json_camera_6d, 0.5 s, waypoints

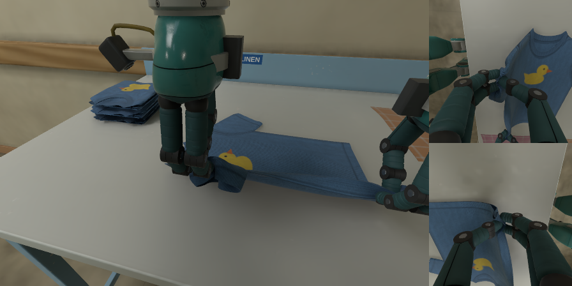R 217 59 237, 0 82 58, -24 56 -79, 0, tips 0 -5 142, 12 7 144, -12 8 144. L -18 20 234, 0 81 58, 24 -57 79, 0, tips 0 5 142, 12 -8 145, -12 -6 144. Base. Head 14 35. Camera 1055, 0 -81 -58
{"right": {"position": [0.217, 0.059, 0.237], "rotation": [0.972, 0.136, -0.194, -0.237, 0.562, -0.792], "gripper": 0.000, "thumb": [0.000, -0.005, 0.142], "index": [0.012, 0.007, 0.144], "middle": [-0.012, 0.008, 0.144]}, "left": {"position": [-0.018, 0.020, 0.234], "rotation": [-0.971, -0.137, 0.197, 0.240, -0.566, 0.789], "gripper": 0.000, "thumb": [0.000, 0.005, 0.142], "index": [0.012, -0.008, 0.145], "middle": [-0.012, -0.006, 0.144]}, "base": [0.000, 0.000, 0.000], "head": [0.251, 0.619]}

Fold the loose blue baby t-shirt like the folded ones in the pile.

{"right": {"position": [0.214, 0.014, 0.193], "rotation": [0.971, 0.136, -0.194, -0.237, 0.561, -0.793], "gripper": 0.001, "thumb": [0.000, 0.018, 0.126], "index": [0.012, -0.014, 0.133], "middle": [-0.012, -0.012, 0.134]}, "left": {"position": [-0.019, -0.040, 0.191], "rotation": [-0.971, -0.138, 0.197, 0.241, -0.564, 0.790], "gripper": 0.000, "thumb": [0.000, -0.019, 0.125], "index": [0.012, 0.014, 0.133], "middle": [-0.012, 0.013, 0.133]}, "base": [0.000, 0.000, 0.000], "head": [0.250, 0.619]}
